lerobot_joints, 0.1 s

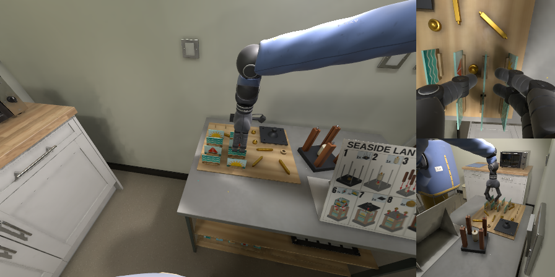R joints 114 14 -112 109 -68 16 -5, 668 60 103, 0 0 -100, -99 -15 0, 28, tips 0 -26 176, 15 25 178, -15 24 178. Torso joints 589. Base. Camera 136 23 611, 70 23 -68, 32 -95 0
{"j1.pos": 113.7, "j2.pos": 14.1, "j3.pos": -111.8, "j4.pos": 109.4, "j5.pos": -68.0, "j6.pos": 16.2, "j7.pos": -4.7, "grip.pos": 18, "thumb_x.pos": 0.0, "thumb_y.pos": -26.0, "thumb_z.pos": 176.5, "index_x.pos": 15.2, "index_y.pos": 24.6, "index_z.pos": 178.3, "middle_x.pos": -15.2, "middle_y.pos": 24.2, "middle_z.pos": 177.7, "t1.pos": 589.3, "forward.pos": 0.0, "left.pos": 0.0, "turn_left.pos": 0.0}

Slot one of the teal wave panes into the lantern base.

{"j1.pos": 113.5, "j2.pos": 14.1, "j3.pos": -111.8, "j4.pos": 109.4, "j5.pos": -67.9, "j6.pos": 16.0, "j7.pos": -4.9, "grip.pos": 17, "thumb_x.pos": 0.0, "thumb_y.pos": -23.5, "thumb_z.pos": 176.5, "index_x.pos": 15.2, "index_y.pos": 22.0, "index_z.pos": 178.3, "middle_x.pos": -15.2, "middle_y.pos": 22.4, "middle_z.pos": 177.8, "t1.pos": 589.2, "forward.pos": 0.0, "left.pos": 0.0, "turn_left.pos": 0.0}
